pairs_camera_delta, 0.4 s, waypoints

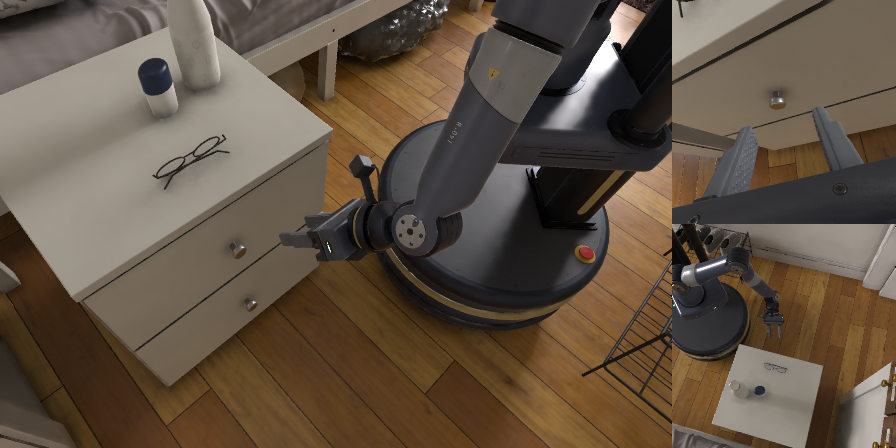R -55 9 685, -74 3 67, 59 -44 68, 50. Camera 784, 7 -55 -83

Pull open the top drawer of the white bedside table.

position x=-52 y=+31 z=+46 rotation rx=-8.3 ry=+4.4 rz=+1.2
